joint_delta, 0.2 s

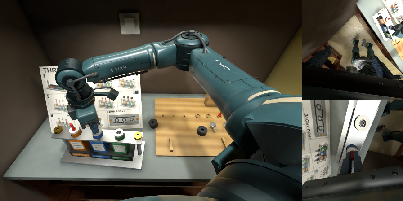R joints 93 25 -96 98 -89 85 -8, 449 -63 166, 1 0 -100, -99 15 -1, 8. L joints -10 141 48 91 -36 110 -142, 331 253 542, 0 0 -100, 0 -100 0, 110. Torso joints 465. Base. Head -35 41. Camera 98 -48 550, 61 -43 -66, -58 -82 0

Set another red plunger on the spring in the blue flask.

R500500500500500500500510 B500500500 E501500
